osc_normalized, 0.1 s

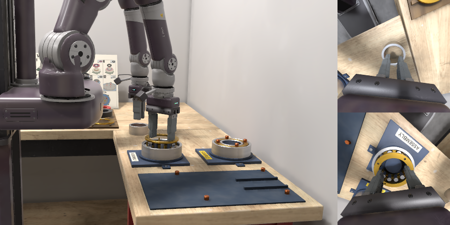R 336 9 77, 1 1 -100, -70 72 0, 58. L 305 341 70, 0 0 -100, 54 84 0, 22. Base. Camera 108 -1194 390, 20 96 -19, 98 -19 4

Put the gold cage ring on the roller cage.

[-0.001, -0.003, -0.007, -0.004, -0.005, 0.007, -0.44, 0.000, 0.000, 0.000, 0.000, 0.000, 0.000, 0.53, 0.000, 0.000, 0.000]
